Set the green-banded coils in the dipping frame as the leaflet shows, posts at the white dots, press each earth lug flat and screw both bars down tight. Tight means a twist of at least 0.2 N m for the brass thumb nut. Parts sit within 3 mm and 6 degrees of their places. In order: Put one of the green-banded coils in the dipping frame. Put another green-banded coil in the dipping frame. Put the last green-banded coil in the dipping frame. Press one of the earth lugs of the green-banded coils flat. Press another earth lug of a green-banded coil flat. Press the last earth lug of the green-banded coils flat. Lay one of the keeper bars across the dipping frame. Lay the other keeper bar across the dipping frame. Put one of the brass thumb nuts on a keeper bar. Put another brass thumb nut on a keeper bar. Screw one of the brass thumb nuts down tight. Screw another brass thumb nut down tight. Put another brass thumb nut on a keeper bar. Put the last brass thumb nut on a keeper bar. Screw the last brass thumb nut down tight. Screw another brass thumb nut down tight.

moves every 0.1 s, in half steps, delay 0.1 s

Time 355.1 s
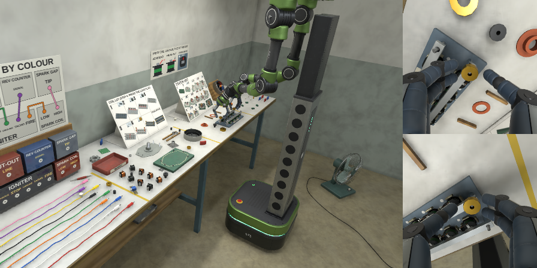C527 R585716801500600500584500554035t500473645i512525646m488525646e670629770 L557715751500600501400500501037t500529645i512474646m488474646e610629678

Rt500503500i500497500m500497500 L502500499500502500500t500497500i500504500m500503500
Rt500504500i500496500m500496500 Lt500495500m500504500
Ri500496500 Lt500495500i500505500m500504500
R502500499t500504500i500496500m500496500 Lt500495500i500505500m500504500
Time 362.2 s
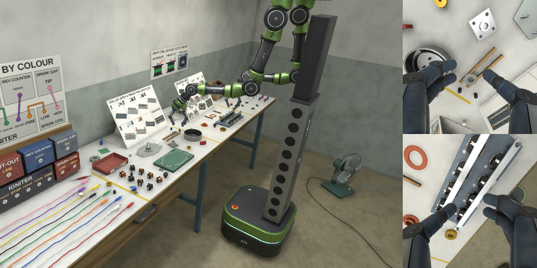C527 R575701768500600500599500510038t500472645i512527646m488527646e673628743 L481701671500600501401500490038t500528645i512473647m488473646e582628658

B498555500
B498559500
B498562500
B499565500
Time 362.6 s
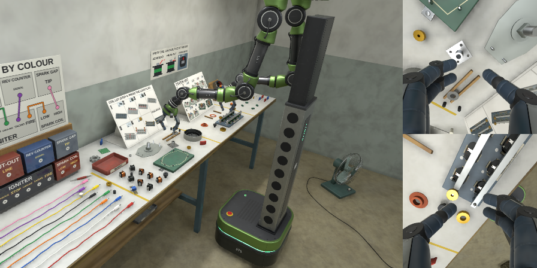C527 R564701750500600500599500510038t500472645i512527646m488527646e664628728 L471701653500600501401500490038t500528645i512473647m488473646e574628643

B499567499
B498569499
B498570500
B498570500
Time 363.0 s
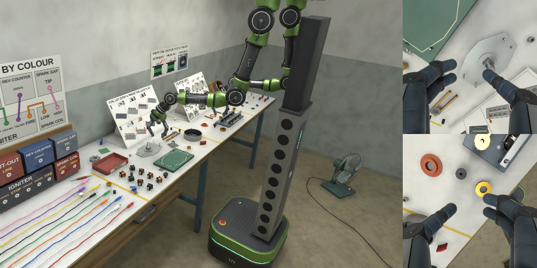C527 R550701726500600500600500510038t500472645i512527646m488527646e650628704 L456701629500600501401500490038t500528645i512473647m488473646e559628619

B498570500
B498570500
B498569500
B499567500
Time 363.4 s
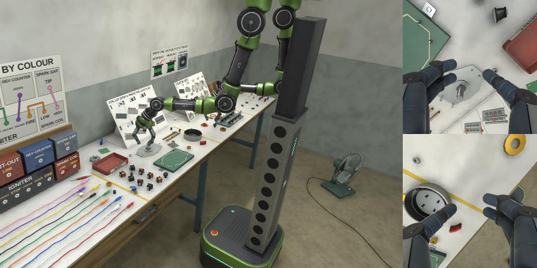C527 R533701697500600500600500510038t500472645i512527646m488527646e631628673 L439701600500600501401500490038t500528645i512473647m488473646e541628588

B499565500
B498562500
B498559500
B498556500
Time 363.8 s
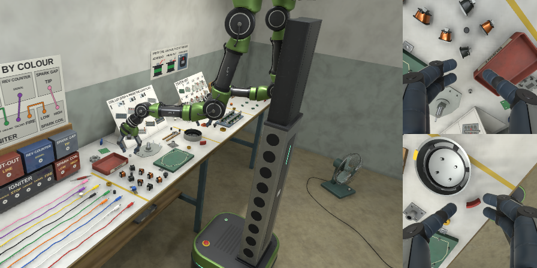C527 R521701678500600500600500510038t500472645i512527646m488527646e621628656 L427701581500600501401500490038t500528645i512473647m488473646e530628571

B499552500
B499547500
B499542500
B499538499
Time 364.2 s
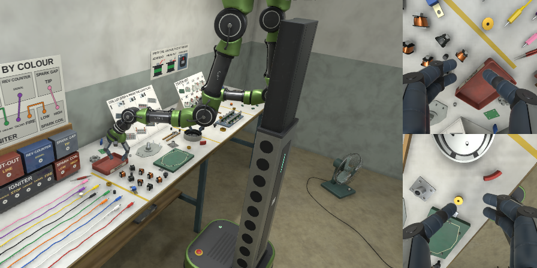C527 R510701659500600500600500510038t500472645i512527646m488527646e610628637 L417701562500600501401500490038t500528645i512473647m488473646e519628552

B499532499
B499526500
B499520501
B500515500
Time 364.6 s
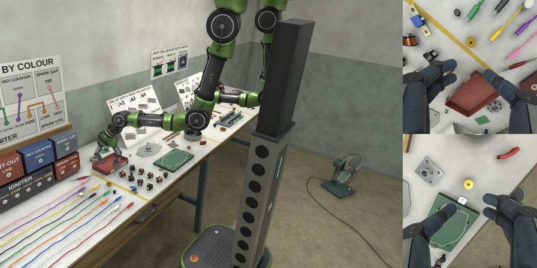C527 R504701648500600500600500510038t500472645i512527646m488527646e603628625 L410701552500600501400500490038t500528645i512473647m488473646e512628540

B500509500
hold
hold
hold
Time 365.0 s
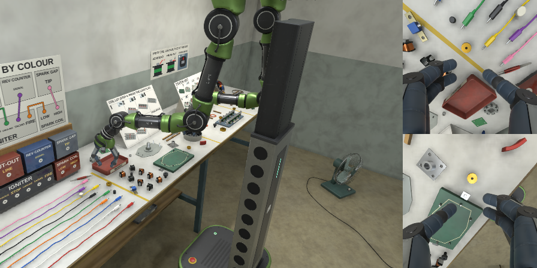C527 R502701646500600500600500510038t500472645i512527646m488527646e601628621 L408701549500600501401500490038t500528645i512473647m488473646e510628536

hold
hold
hold
R502510499 L504510499
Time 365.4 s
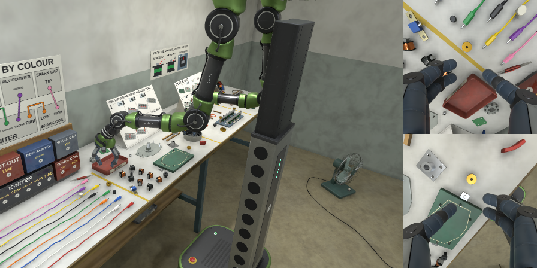C527 R503701646500600500600500510038t500472645i512527646m488527646e601628622 L409701549500600501400500490038t500528645i512473647m488473646e510628536

R505522502 L507522502
R506536504 L510536503
R508544505 L510542505
R506542504 L508540503498500501500
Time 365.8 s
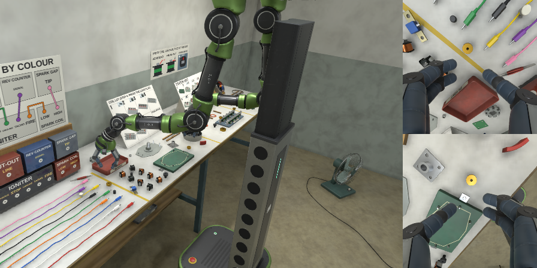C527 R503704646500600500600500510038t500472645i512527646m488527646e600628622 L409705549500600501401500490038t500528645i512473647m488473646e510628536

R505536502 L508536503
R503524501 L505524502
L504512500
hold
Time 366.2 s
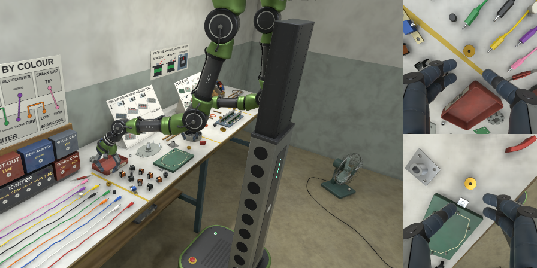C527 R503710647500600500600500510038t500472645i512527646m488527646e599628622 L410710550500600500401500490038t500528645i512473647m488473646e509628537

hold
hold
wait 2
R501506504 L501504497500488500500
R501516508 L502510495500470500500
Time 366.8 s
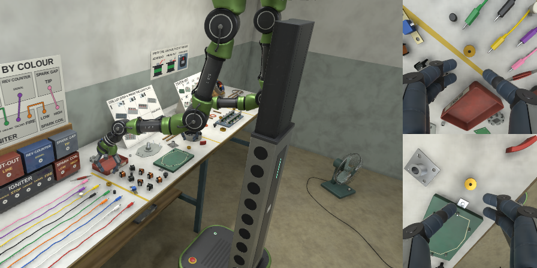C527 R503710647500600500600500510038t500472645i512527646m488527646e599628622 L410710550500600500401500490038t500528645i512473647m488473646e509628537

R501530515 L503522490500442500500
R503542518 L503530486500418500500
R503550520 L502538484500402500500
R501554519 L502544482498400501500
